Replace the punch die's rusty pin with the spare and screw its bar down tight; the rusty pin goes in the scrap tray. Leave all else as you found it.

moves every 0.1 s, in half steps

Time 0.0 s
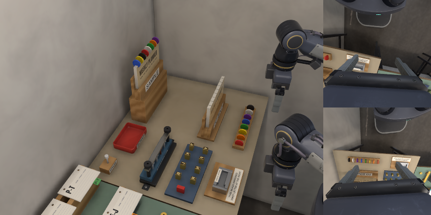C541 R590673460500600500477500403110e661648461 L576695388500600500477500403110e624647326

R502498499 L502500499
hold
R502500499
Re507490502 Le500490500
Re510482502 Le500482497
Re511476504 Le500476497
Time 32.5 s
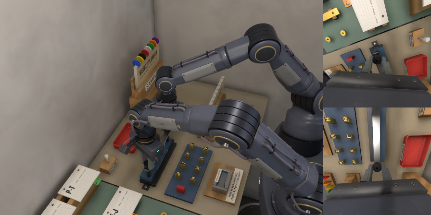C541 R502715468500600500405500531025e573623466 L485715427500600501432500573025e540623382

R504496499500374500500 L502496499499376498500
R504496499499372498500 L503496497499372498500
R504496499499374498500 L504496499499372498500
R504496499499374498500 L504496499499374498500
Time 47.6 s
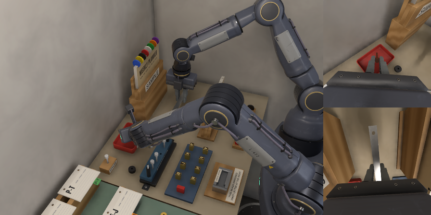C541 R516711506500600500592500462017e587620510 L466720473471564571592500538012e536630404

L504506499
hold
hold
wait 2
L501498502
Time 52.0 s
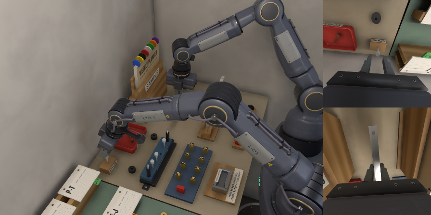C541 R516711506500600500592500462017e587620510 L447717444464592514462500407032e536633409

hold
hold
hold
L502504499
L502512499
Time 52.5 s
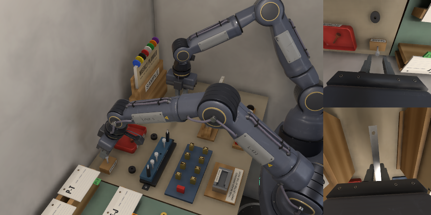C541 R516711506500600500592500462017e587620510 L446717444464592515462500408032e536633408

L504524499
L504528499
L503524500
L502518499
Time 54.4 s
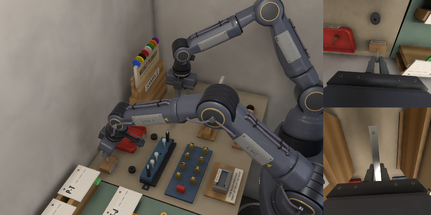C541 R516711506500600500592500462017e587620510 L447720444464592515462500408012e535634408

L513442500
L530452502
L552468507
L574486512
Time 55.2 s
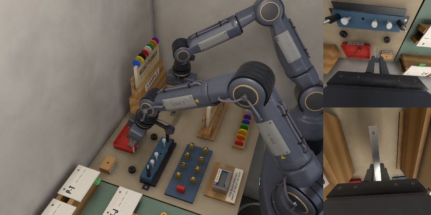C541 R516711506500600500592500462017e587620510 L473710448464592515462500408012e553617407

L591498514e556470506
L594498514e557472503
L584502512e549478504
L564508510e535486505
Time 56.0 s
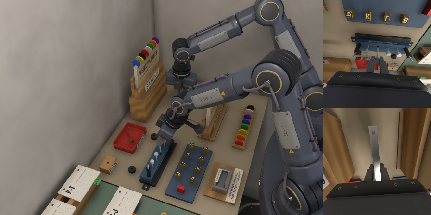C541 R516711506500600500592500462017e587620510 L494715452464592515462500408012e567611410

L502510499e492506506
L502504499e495504504
Le497502503
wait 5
L503500497
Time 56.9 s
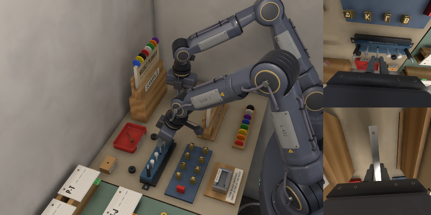C541 R516711506500600500592500462017e587620510 L494716452464592515462500408012e567611411

L503504497
L502506499
L502508499
L502506499
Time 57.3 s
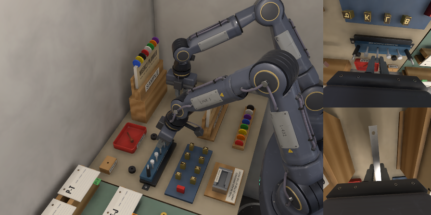C541 R516711506500600500592500462017e587620510 L494717452464592515462500408012e566612411

L503506497
hold
L502500499
hold
hold
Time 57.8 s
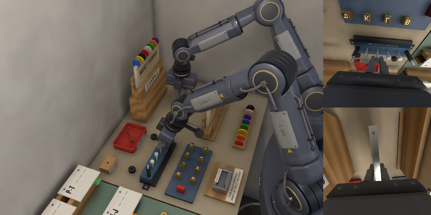C541 R516711506500600500592500462017e587620510 L495718452464592515462500408012e566612412

L502506499
L502512499
L502516499
L502516499500500500510
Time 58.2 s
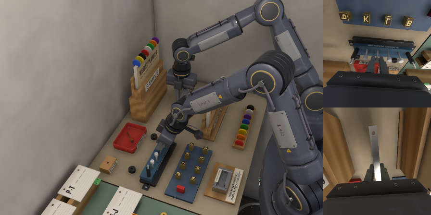C541 R516711506500600500592500462017e587620510 L494721452464592515462500408012e565613413

L502510499500500500509
hold
hold
hold
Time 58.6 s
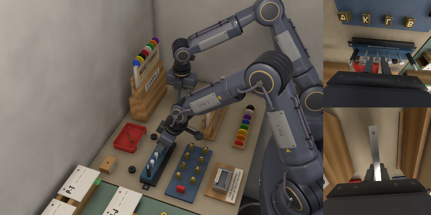C541 R516711506500600500592500462017e587620510 L494722452464592515462500408021e564614413

hold
L503496497
L502484499
L502470499
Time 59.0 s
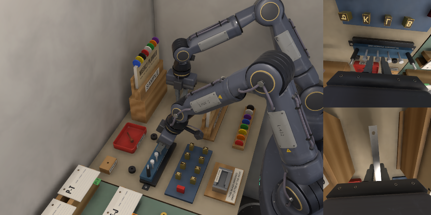C541 R516711506500600500592500462017e587620510 L495721452464592515462500408021e565613413

L502452499
R501496494 L499442496500498500500
R495496478 L489444480499482496500
R486498457 L479460461497464490500
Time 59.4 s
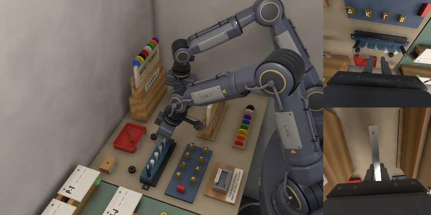C541 R515711504500600500592500461017e587620510 L494711450464593513467500406021e568610409

R476498435 L465480438497442484500
R468498415 L456494420499422480519
R465496405 L454502411501414479500
R465496402 L454502411502412477500
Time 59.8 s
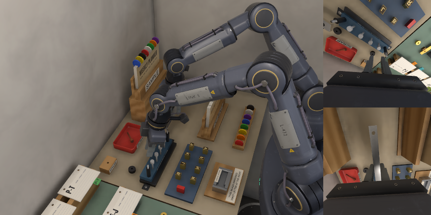C541 R508711486500600500592500462017e580622503 L484708433478597495524500403021e564613413

R465496405 L455500416506414479500
R465498405 L455500418511414481500
R466498407 L454500421513414484500
R466496407 L454500424514416486500
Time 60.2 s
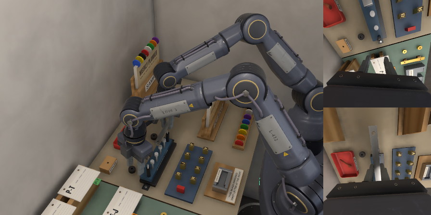C541 R501711466500600500592500462017e571626492 L474709416495600494577500436040e552620412

R467496408 L461498439512434490500
R467498408 L472498456511452494500
R474502423 L487498477506472498500
R482504445 L497498493
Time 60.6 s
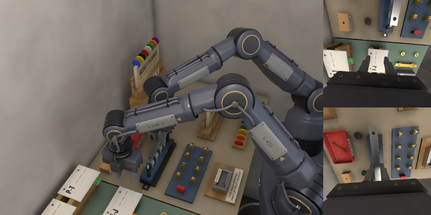C541 R494712449500600500592500462017e564632480 L469709408501600500593499462040e544625408

R490506475
R498506491
hold
hold
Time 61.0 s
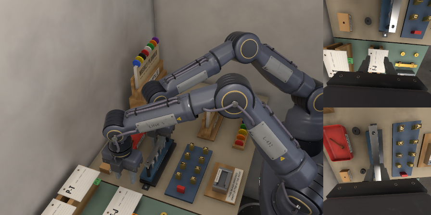C541 R493713447500600500592500462017e562634478 L469709409500600500592500462040e544625408

R501498502
hold
hold
R503496503
hold
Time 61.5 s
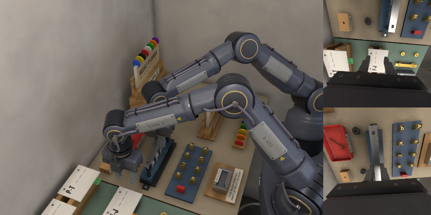C541 R493714447500600500592500462017e562634478 L469709409500600500592500462040e544625408

hold
R501498502
R501502502
R501506502
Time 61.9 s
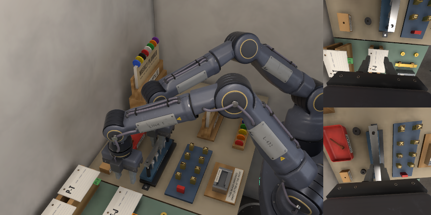C541 R493714447500600500592500462017e562634478 L469709409500600500592500462040e544625408

R503510500
R503514500
R504518502
R504518502
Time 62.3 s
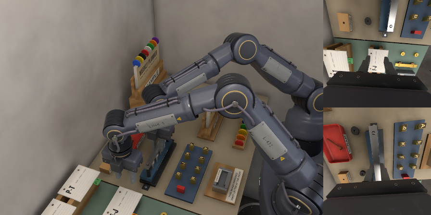C541 R493718447500600500592500462017e561635478 L469709409500600500592500462040e544625408

R503514500
R500508500
R501504502
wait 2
R503502500500500500516
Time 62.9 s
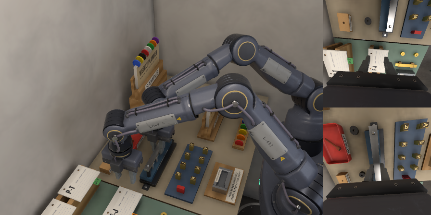C541 R493719447500600500592500462017e561636478 L469709409500600500592500462040e544625408

L503498500
Le498504507
hold
hold
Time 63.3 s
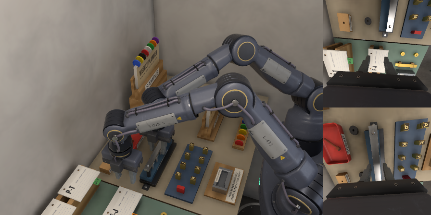C541 R493720447500600500592500462033e561636478 L469709409500600500592500462040e544625409

hold
R503488500
R503470500
R503456500
R501452502
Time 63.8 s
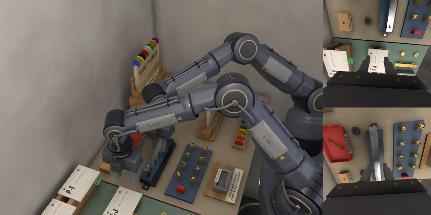C541 R493715447500600500592500462033e562634478 L469709409500600500592500462040e544625409

R500464510500488500509 L503498500500490500500
R498482523500466500500 L503498500500472500500
R496494542500440500500 L502498509500446500500
R493500562500412500500 L502498522500422500500
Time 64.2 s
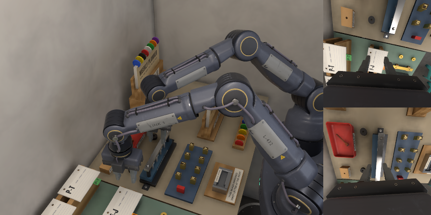C541 R492710452500600500599500483035e563634481 L469709409501600500598499480040e544626411

R491500574500396500500 L503498542500408500500
R492500579500390500500 L502498560500404500500
R489498578500388500500 L501498568500404500500
R489498576500390500500 L503498570498404501500e507536556
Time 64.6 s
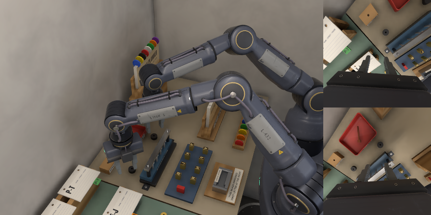C541 R490710467500600500583500556042e562636493 L469709420501600500589499546040e545630420

R492506566500390500500 L503506570498404501500e506540555
R496518552498392501500 L503520570500404500500e502544550
R498532532500402500500 L501536561501414502500
R499548514500422500500 L502552550500432500500
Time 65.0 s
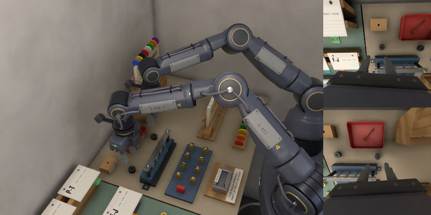C541 R488714479500600500521500598042e562641502 L469713434501600500541500591040e546639430

R500558500500450500500 L502562532500456500500
R502560499500478500500 L502566512
R503552497 L503558500
R502540499 L503544497
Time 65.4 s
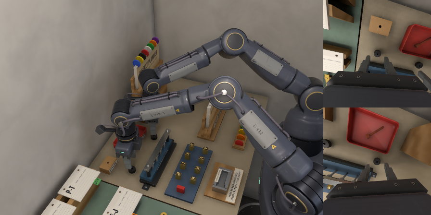C541 R488726479501600500499500600042e559646503 L469726438501600500523500597040e544645434

R503526500 L502526499501500502500
L502512499
hold
hold
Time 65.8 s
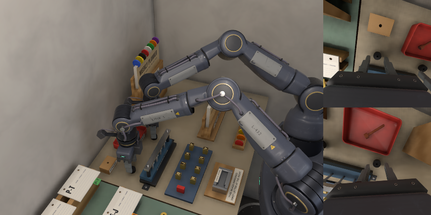C541 R488730479500600500499500600042e559648504 L469730438500600500523500597040e544647435

hold
R502504499 L502504499
R502512499 L502512499
R503524497 L503522500
R503528497 L503528500
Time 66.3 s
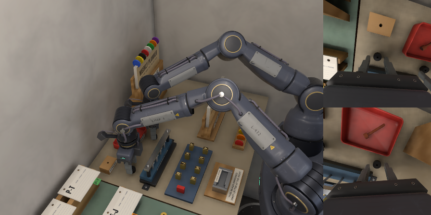C541 R488732479500600500499500600042e558649504 L469732438500600500523500597040e543648435

R502524499 L503524500
R502516499 L503518500
R502508499
hold
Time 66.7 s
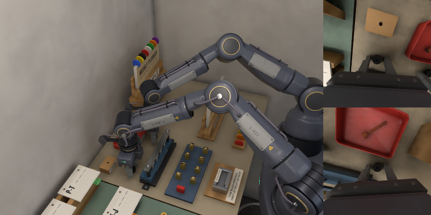C541 R488737479500600500499500600042e557651504 L469737438500600500523500597040e543650436

hold
R502498499500500500460 L500498500500500500460
R502498499500500500460
R502500499500500500460
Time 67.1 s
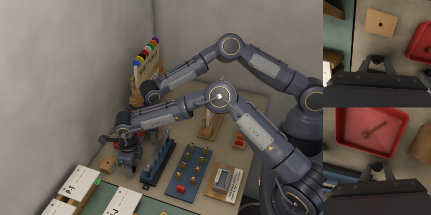C541 R488737479500600500499500600030e557651504 L469737439501600500523500597038e542650436

R503498500500500500463
R503498500
hold
R502490499 L502488499
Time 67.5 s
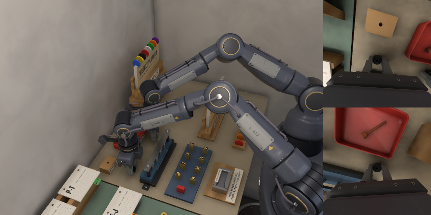C541 R488736479501600500499500600025e557651504 L469737439501600500523500597025e542650436

R502474499 L502472499
R502450499 L502450499
R502430499 L503432497e512480496
R502418499 L502418499
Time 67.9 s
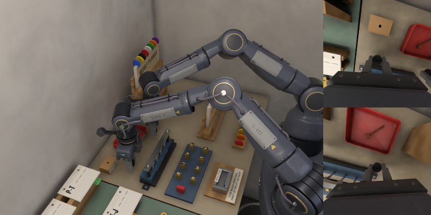C541 R488726479500600500499500600025e559647503 L469725438500600500523500597025e544646435

R503416500 L503416500
R506420495500496500500 L506420495
R516440487500492500500 L518440488
R525462480500486500500 L531462478
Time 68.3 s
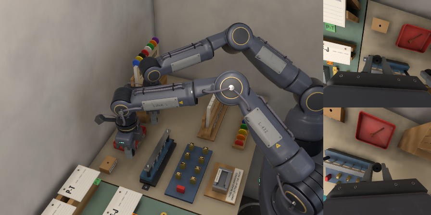C541 R490711477500600500496500600025e563640502 L471711437500600500523500597025e547639432

R537482473500480500500 L543482470
R545494466500476500500 L551494464
R545498464500476500500 L552500463
R540502467500478500500 L546502468
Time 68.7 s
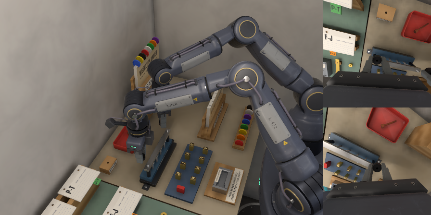C541 R497710471500600500481500598025e567635503 L480710431500600500523500597025e556631432

R533506474500484500500 L537506473
R520510484500490500500 L525508483
R509508492 L511508491
R503506497 L503506497
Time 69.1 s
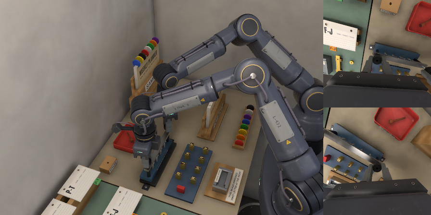C541 R502712468500600500473500596025e568634504 L485712427500600500523500597025e559628431

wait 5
R503498500
hold
hold
hold
L503500500
hold
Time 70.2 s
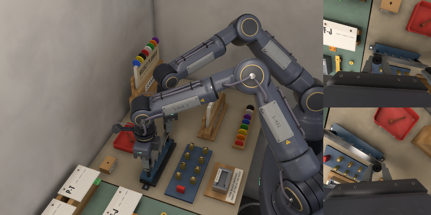C541 R502712468500600500473500596025e568634504 L485712427501600500523500597025e559628432

R500502500 L503502500
R500506500 L503504500
R503508500 L503508500
R503510500 L500510500
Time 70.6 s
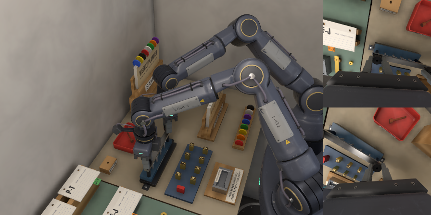C541 R501714468500600500473500596025e568634504 L485713427501600500523500597025e559629432

R503508500 L502508499
R502506499 L502506499
R503502500 L503502500
hold
hold
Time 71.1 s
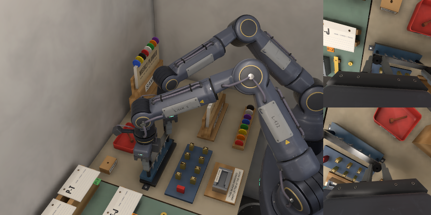C541 R501715468500600500473500596025e568634504 L485715427500600500523500597025e558629432

R503502500500548500500 L503502500500548500500e495496494
R503502500500596500500 L503502500500598500500
R503502500502620499500 L503502500502620499500
R503502500502624499500 L503502500502622499500
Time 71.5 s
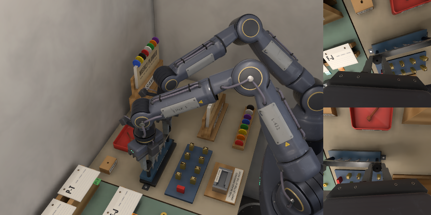C541 R501715468500600500537500593025e568632501 L485715427500600500577500564025e557626428

R503502500500622500500 L503502500502622499500
R503502500500622500500 L503502500502622499500
R503502500502622499500 L503502500502624499500
R503502500502624499500 L503502500502624499500e484488461
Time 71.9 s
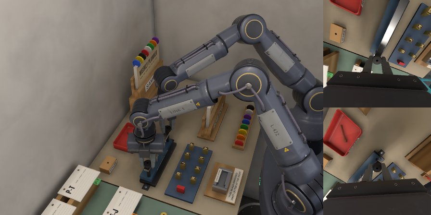C541 R501715468500600500595500532025e570628496 L485715427500600500598500482025e555622419

R503502500500624500500 L503502500502624499500
R503502500500624500500 L503502500502624499500
R503502500499622498500 L503502500502622499500
R503502500499622498500 L503502500502622499500
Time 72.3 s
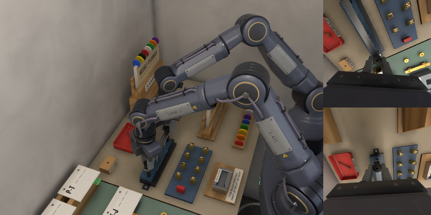C541 R501715468500600500585500448025e571626490 L485715427500600500550500413025e552619411

R503502500500622500500 L503502500500622500500
R503502500500624500500 L503502500500624500500
R503502500499624498500 L503502500499624498500
R503502500499622498500 L503502500500624500500e483504470
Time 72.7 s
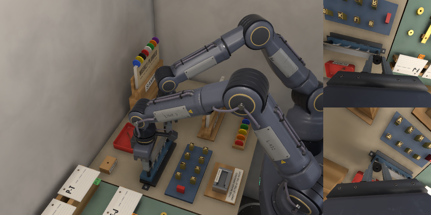C541 R501715468500600500515500401025e572624483 L485715427500600500465500406025e549618402

R503502500499624498500 L503502500500624500500
R503502500499624498500 L503502500500624500500
R503502500500626500500 L503502500500624500500
R503502500500622500500 L503502500500622500500
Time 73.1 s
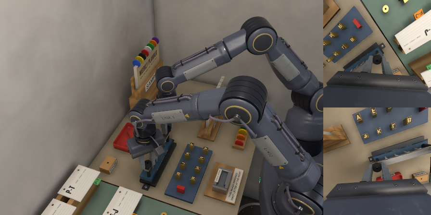C541 R501715468500600500434500425025e572623475 L485715427500600500406500466025e546619395

R503502500500624500500 L503502500500624500500
R503502500500624500500 L503502500500626500500
R503502500500622500500 L502502499500624500500
R503502500500624500500 L502502499500624500500
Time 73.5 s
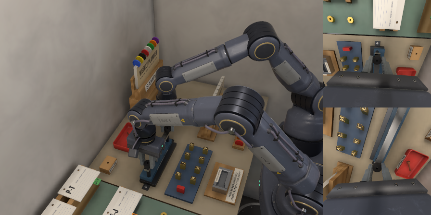C541 R501715468500600500400500503025e573623468 L485715427500600500414500551025e543620389

R503502500500622500500 L502502499500622500500e485510479
R503502500500624500500 L502502499500624500500
R503502500500622500500 L502502499500622500500
R503502500500622500500 L502502499500622500500
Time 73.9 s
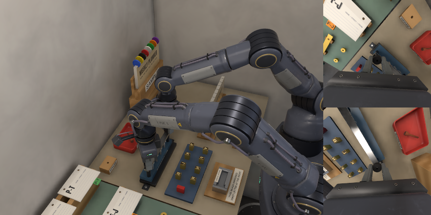C541 R501715468500600500438500579025e573625460 L485715427500600500484500599025e540622383

R503502500500622500500 L502502499500622500500
R503502500500616500500 L502502499500616500500
R503502500500572500500 L502502499500574500500
R503502500500530500500
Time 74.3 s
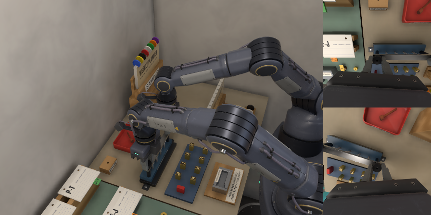C541 R501715468500600500497500600025e573627453 L485715427500600500546500589025e538625379

hold
hold
R503502500500498500512 L503502500500500500512
hold
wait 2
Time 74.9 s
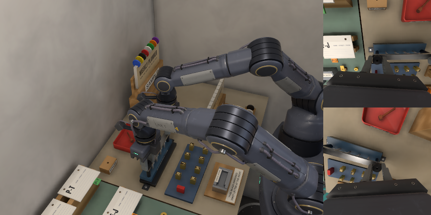C541 R501715468500600500500500600026e573627453 L485715427500600500548500588029e538625379

hold
hold
R503498500500492500500 L502498499500492500500
R503498500500450500500 L500498500500450500500
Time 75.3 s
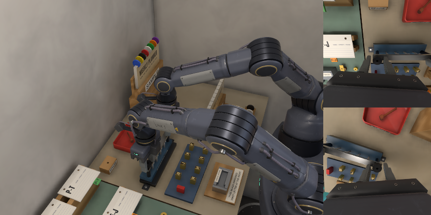C541 R502715468500600500494500600037e573627453 L485716427501600500543500590037e538625379

R503500500500404500500 L501498502500404500500
R503498500498380501500 L503498503500380500500
R501498502498376501500 L504498502500376500500
R501498502500374500500 L503498500498374501500e515488534
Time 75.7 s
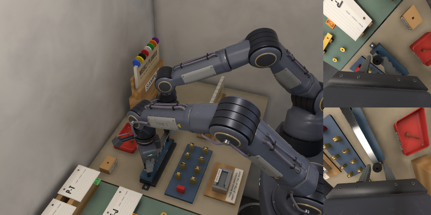C541 R502715468500600500429500570037e573624460 L485716427501600500471500596037e540623383

R503498500500376500500 L503498500498376501500
R503498500500374500500 L501498502500374500500
R503498500500374500500 L503498500500374500500
R501498502500374500500 L503498500500374500500
